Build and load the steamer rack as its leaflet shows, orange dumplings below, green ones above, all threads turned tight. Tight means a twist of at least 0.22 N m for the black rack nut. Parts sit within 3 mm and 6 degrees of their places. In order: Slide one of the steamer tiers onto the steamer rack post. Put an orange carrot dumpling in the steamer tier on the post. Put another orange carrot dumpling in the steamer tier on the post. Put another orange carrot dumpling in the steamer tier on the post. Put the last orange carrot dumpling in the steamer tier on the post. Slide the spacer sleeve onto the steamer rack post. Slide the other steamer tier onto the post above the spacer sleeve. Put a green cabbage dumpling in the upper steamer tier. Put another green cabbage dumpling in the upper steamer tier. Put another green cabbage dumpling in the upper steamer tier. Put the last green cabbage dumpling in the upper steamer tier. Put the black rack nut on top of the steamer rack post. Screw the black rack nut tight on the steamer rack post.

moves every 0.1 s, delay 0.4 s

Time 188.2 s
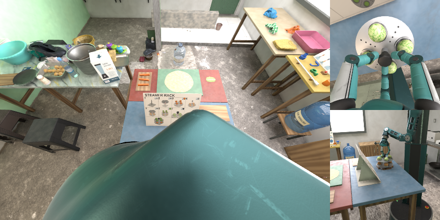C562 R541690298500600500572500430034t500475652i522513652m478513652e500643247 E448562

R500499500500550500500t500510496i486492493m516491492
R500500500500552500500t500512495i484491492m518490491
R500500500500551499500t500513494i483490490m519489489
R500499500500547499500t500514493i481489489m521488488
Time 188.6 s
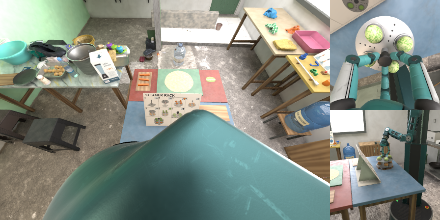C562 R542690298500600500550500413029t500477651i519511651m480512651e498643246 E448562

R500499500500540500500t500511496i486492493m516491492
R500499500501525500500t500504499i495497498m505497498
R500499500501507500500t500499500i501500500m499500500
R500500500500485500500t500498500m499501500
